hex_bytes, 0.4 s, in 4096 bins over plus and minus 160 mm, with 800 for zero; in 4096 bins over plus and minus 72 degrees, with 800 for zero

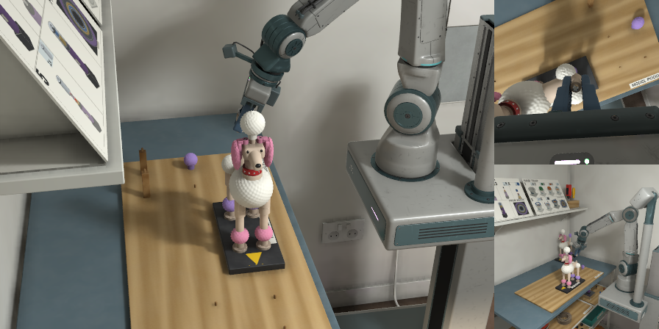R -14 776 1420, -39 92 6, 13 -1 99, 13. Camera 1037, 0 53 85, 100 0 0

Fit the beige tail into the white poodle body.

7D4801851800800800FF4
